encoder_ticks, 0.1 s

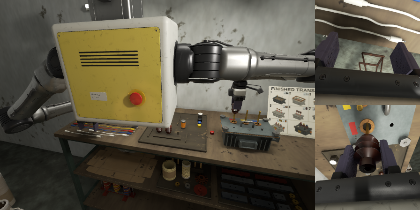R joints 77 76 -93 108 82 -77 -56, 438 -443 215, -1 -1 -100, -100 1 1, 42. L joints -18 53 -3 115 49 -86 21, 311 440 60, 0 0 -100, 0 -100 0, 94. Torso joints 463. Base. Camera -451 -207 573, 90 22 -38, 22 -97 -4
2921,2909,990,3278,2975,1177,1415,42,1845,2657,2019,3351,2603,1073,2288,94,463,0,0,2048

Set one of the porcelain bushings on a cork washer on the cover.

2889,2897,981,3261,2956,1213,1416,32,1845,2657,2019,3351,2603,1073,2288,94,463,0,0,2048
